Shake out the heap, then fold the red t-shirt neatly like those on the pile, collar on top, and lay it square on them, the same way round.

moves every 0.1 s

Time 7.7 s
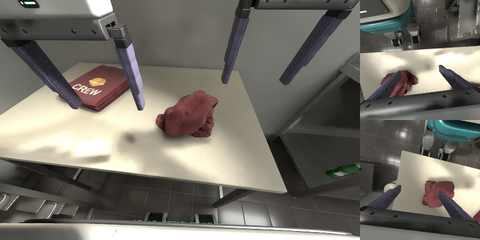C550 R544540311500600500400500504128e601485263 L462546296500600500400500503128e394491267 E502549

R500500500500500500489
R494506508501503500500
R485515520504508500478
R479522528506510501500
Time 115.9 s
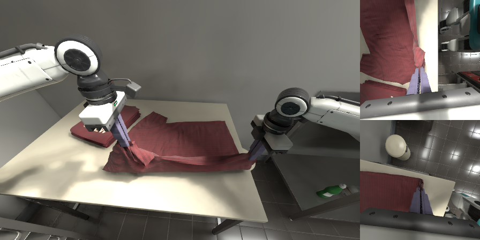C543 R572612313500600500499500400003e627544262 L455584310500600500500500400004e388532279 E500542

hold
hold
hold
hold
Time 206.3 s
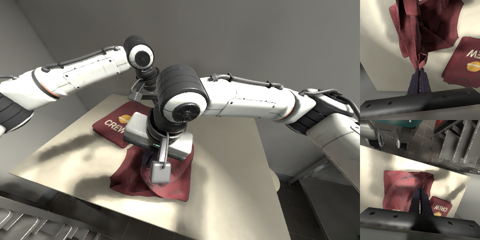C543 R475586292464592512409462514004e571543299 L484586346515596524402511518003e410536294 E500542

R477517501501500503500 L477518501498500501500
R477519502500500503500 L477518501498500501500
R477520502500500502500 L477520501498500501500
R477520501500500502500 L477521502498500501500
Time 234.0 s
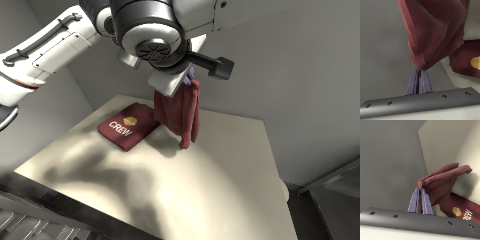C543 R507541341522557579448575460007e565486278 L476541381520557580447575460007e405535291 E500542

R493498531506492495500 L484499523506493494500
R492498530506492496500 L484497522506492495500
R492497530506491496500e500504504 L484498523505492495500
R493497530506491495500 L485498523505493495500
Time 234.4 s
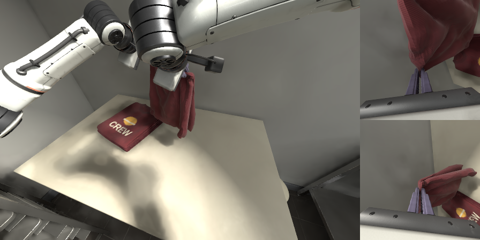C543 R504541354515549586458582461007e565489281 L469540391515549586458582460007e405539291 E500542

R493498530506492495500 L484498523506493495500
R492498530506492496500 L484498522506493495500
R492497530506492496500 L484498522506493495500e502504501
R491498528507493496500 L484498522506494495500e502504501
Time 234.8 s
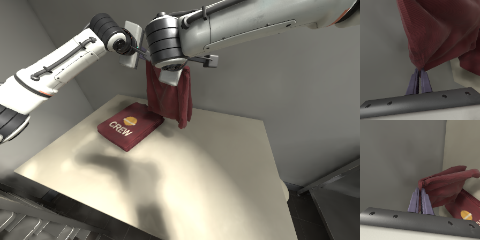C543 R501540368508541591469588464007e564493284 L462540401509541591468588464007e406541292 E500542

R488499527507494496500 L484499523507495496500e502505501
R487500527506495496500 L483500523507496496500
R486500528507495496500e487509507 L483500523506496496500
R487500527507495496500e487510507 L484499523506496496500
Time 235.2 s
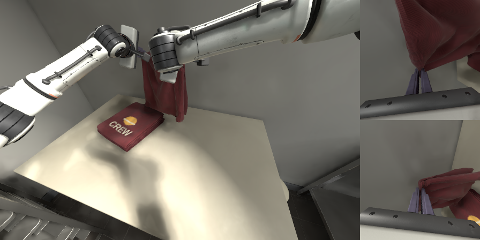C543 R496539379503533594476592469007e559497287 L456539410505533594475592469007e407543292 E500542

R487499527507494497500e489511507 L484499522507496495500
R487500527506494497500 L483500522507496495500
R487500527506495496500 L484499523506496496500
R487500526507495496500 L484499523506496496500
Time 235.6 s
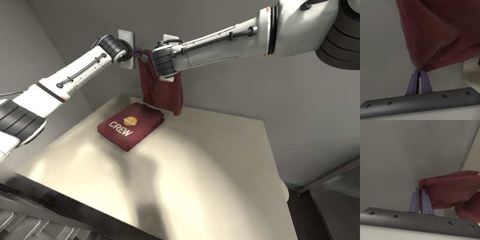C543 R490540391497523597484596476007e554503290 L448540420502524597483596477007e411546294 E500542

R487500526507495496500 L483500522507496496500
R486500524506496497500 L483502520506496497500
R484501521505496498500 L484501519505498497500
R484501519504496498500e486522506 L484500519504498497500
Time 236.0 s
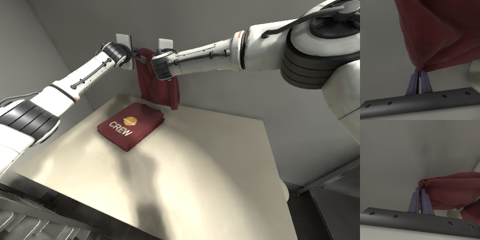C543 R484540402492515599490598484007e547511293 L441540430497516599490598484007e417547296 E500542

R485502519504497498500e485524505 L484501518504498498500
R488502515504498499500e486521503 L488501514504499498500
R491501511503498499500e490516502 L490501510
R492500509502498499500e491515502 L492500509502499499500
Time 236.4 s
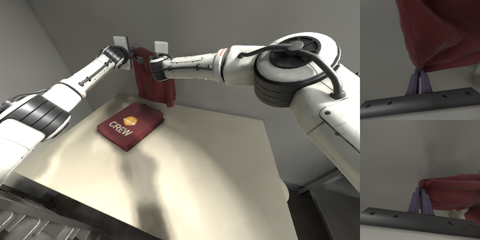C543 R478541410488510599494599489007e542520295 L434541438496511599493599489007e423545297 E500542

R493500509502498499500e491514501 L493499508502499499500
Re494508501 L495501505
R499500501501500500500
L501499500501500500500
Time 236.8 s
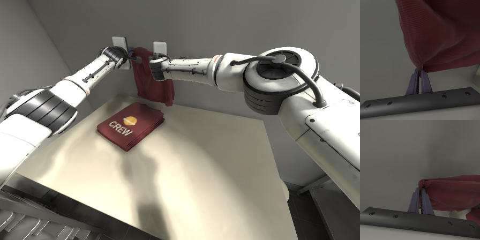C543 R476541413487508599494599491007e539524295 L432541440495509599494599490007e428543298 E500542

R500499500
L500500500
hold
hold
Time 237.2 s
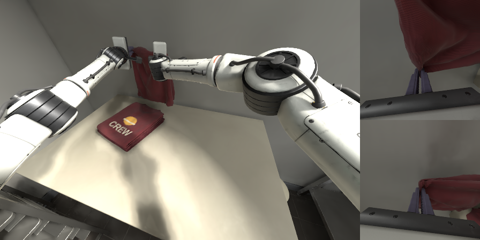C543 R476541413487508599494599491007e539524295 L433541440495509600494599491007e428543298 E500542

hold
R500499499
hold
hold
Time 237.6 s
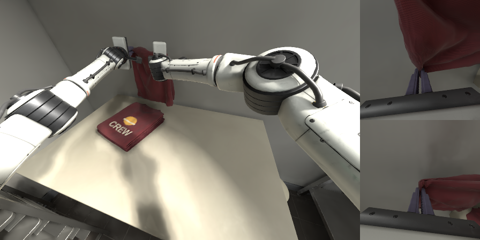C543 R476541412487508599494599491007e539524295 L433541440495509600494599491007e428543298 E500542

hold
hold
hold
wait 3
R496509499499499501500 L496508499
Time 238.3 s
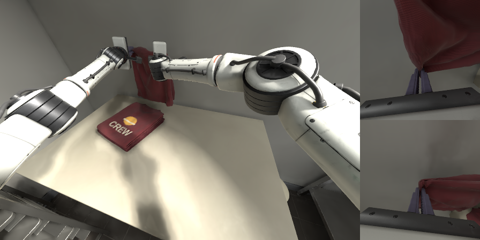C543 R476541413487508599494599491007e539524295 L432541440495508600494599491007e427543298 E500542

R493518499497498502500 L492517499499499500500
R491522499496497503500 L490522499
R492520499496497503500 L491520498499499501500
R492517498496498503500 L491518497
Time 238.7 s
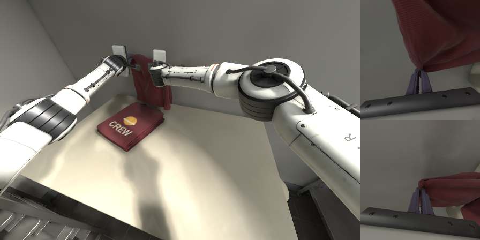C543 R472550412482513597491598485007e538528295 L428550439494510599493599489007e425548298 E500542

R492515496496498503500 L492515496499500501500
R492514495496499503500 L492515495498500501500
R493514494495499503500 L492513494498500501500
R491512491495499503500 L492511492498500501500e482505494
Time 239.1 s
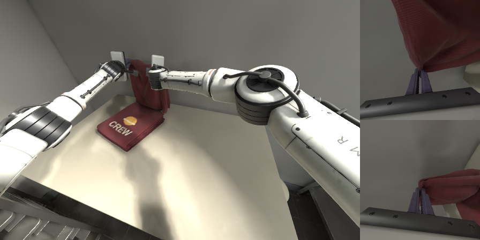C543 R469556410480519596486596478007e538530295 L425556437494513599492599486007e420552296 E500542

R491509488495499504500 L490509488498500502500
R490508486494499504500 L491509486498501502500
R491508487494499504500 L490510486497500501500
R490509487494499504500 L490508487497500501500
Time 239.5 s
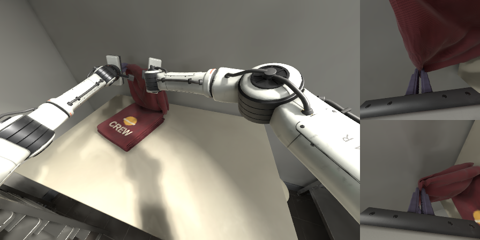C543 R465560404477526594481593469007e539529296 L421560431493517598489598483007e410555292 E500542

R490509486494500504500 L491509487497500502500
R490509485495499503500 L490509486498500502500
R490509485495499503500e501497500 L490509485498500501500
R491509485495500504500e500495499 L490508485497500501500
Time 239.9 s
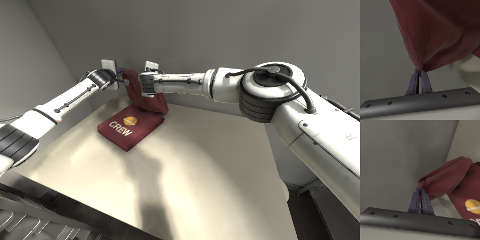C543 R460565398475532591476589462007e539529296 L416565425493520598487597479007e402558287 E500542

R490509484495499504500 L491508485497500501500
R490509485495499503500 L490509485498500502500
R491509485495499503500 L490509485498500502500
R489511484495499503500 L490511484498500501500
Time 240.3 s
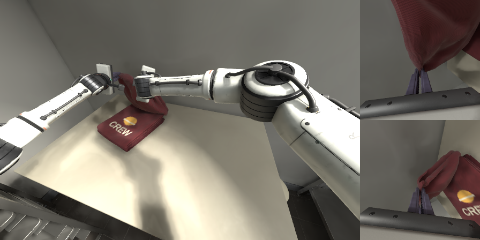C543 R456569391472538588472585455007e540528296 L412569418492524597484596475007e395559282 E500542

R490512484496499503500 L490512484
R489513483496499503500 L489514484
R490513483496500503500 L489514484499500500500
R489513483497500503500 L490513484e485500485
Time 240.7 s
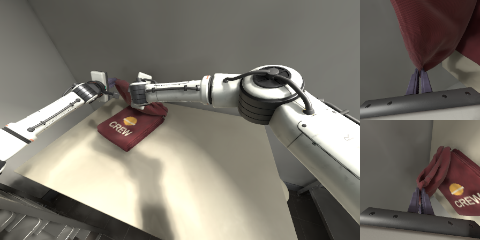C543 R451575383469542586469581450007e539530296 L407575411492525597484595474007e389562275 E500542

R490512484497499503500 L490512484e486500486
R494508491 L494507490e492502491
Le498501497
hold
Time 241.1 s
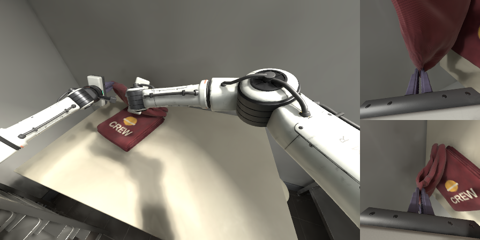C543 R449577380468543585468579448007e539532296 L405577407492525597484595474007e385563271 E500542

L500500501499500501500
R500500499 L500501500
hold
hold
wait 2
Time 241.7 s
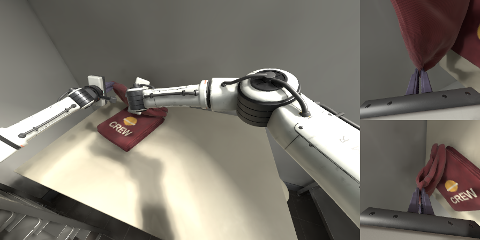C543 R449578380468543584468579448007e539532296 L405578407492525596483595474007e385562271 E500542

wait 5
R502500501 L503500502 B500500502
R503500502500501500500 L504500503500501500500 B499500504
R504500502 L504499503 B499500506
R505500502500501500500 L505499504 B498500509
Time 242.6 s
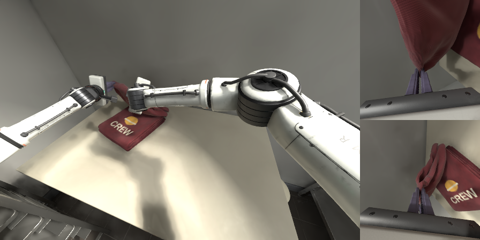C543 R450578381469543585467579448007e539532296 L407577408493525596483595474007e386562272 E500542

R508499504 L509500506500501500500 B498500512
R510500505500502500500 L512500507500502500500 B498500514
R513500507500502500500 L515500509500502500500 B497500516
R516500508500503500500e509496501 L518500511500503500500 B497500518
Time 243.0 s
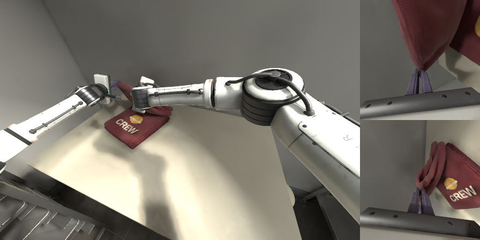C543 R455578383471543585466579449007e542532297 L412578412495526597483595474007e389563276 E500542

R518499507500503500500 L521499512500503500500 B497500519
R520499508500503500500 L524499513500503500500 B496500520
R523500509500504500500 L527501514500504500500 B496500522
R525500509500504501500 L529500514500504500500 B496500523
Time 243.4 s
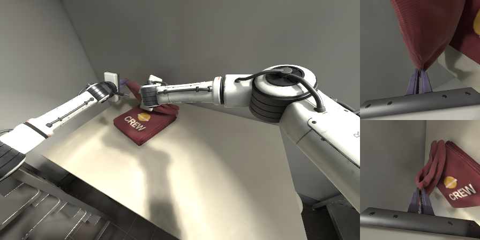C543 R464578387475543587464579451007e547530298 L422578417500526597481595475007e396562282 E500542

R525500509500504501500 L530500515500504500500 B496500523
R527500509500505500500e514496501 L532500515500504500500e521495514 B496500523
R528499508500505500500e514494501 L533499514500504500500e522493515 B496500523
R528499507500504500500 L533499513500504500500e523494513 B496500522
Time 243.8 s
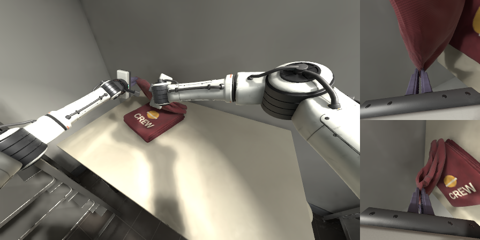C543 R474577390480543588460579453007e552529299 L434577423506526597480595476007e405560287 E500542

R529500507500504500500 L534500513500505500500 B496500521
R528500506500505500500 L533500512500505500500 B497500520
R526500505500505500500 L531500510500504500500 B497500519
R524500505500504500500 L530499509500503499500 B497500517
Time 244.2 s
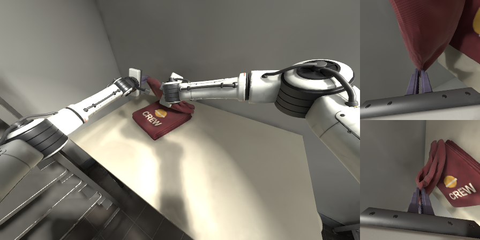C543 R487577393487543590457579456007e560529299 L451577429513525596478595478007e417558294 E500542

R524500504500503500500 L529500508500503500500 B497500516
R522500503500503500500e512496499 L527500507500504500500 B498499514
R519500503500503500500 L523500506500503500500 B498499511
R517500502500503500500 L520499505500502500500 B498500508
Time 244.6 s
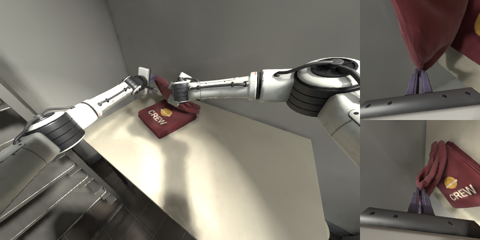C543 R497577395491542590455579458007e566528298 L462577432518525595477595479007e427556297 E500542

R515500500500503500500 L517500504500502500500 B499501506
R511499500 L512499503500502500500
R508499501500501500500 L510501502
R507500500500501500500 L509500501500501500500
